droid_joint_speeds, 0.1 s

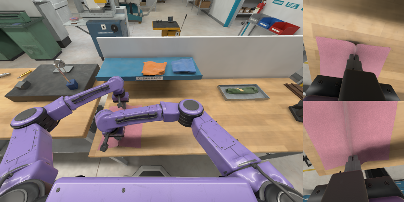R joints 79 -13 86 85 -68 -105 130, 316 185 50, 0 1 -100, 4 -100 -1, 2. L joints 77 44 95 94 -67 -104 84, 531 192 50, 0 0 -100, 3 -100 0, 2. Torso joints 761. Base. Head 0 52. Camera 125 0 630, 62 0 -79, 0 -100 0

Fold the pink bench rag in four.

[0.10, -0.05, 0.26, 0.02, 0.09, -0.09, 0.08, 0.95, 0.31, 0.05, -0.06, 0.01, 0.39, -0.46, 0.22, 0.95, 0.007, 0.000, 0.000, 0.00, 0.00, 0.00]
